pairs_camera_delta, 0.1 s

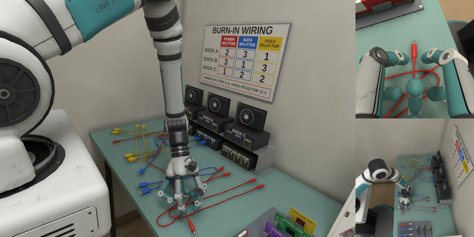R 28 265 610, 13 97 -21, -78 23 58, 35, tips 0 -29 145, 29 -9 147, 16 22 108, 13 -17 93, -26 -8 108. Base. Camera 1305, 6 -93 -36

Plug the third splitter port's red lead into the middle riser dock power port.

position x=+5 y=+23 z=-9 rotation rx=+0.0 ry=+0.0 rz=+0.0 grip=+1 thumb thumb_x=+0 thumb_y=+0 thumb_z=+0 index index_x=+0 index_y=+0 index_z=+0 middle middle_x=+0 middle_y=+0 middle_z=+0 ring ring_x=+0 ring_y=+0 ring_z=+0 little little_x=+0 little_y=+0 little_z=+0 | base forward=+0 left=+0 turn_left=+0.0
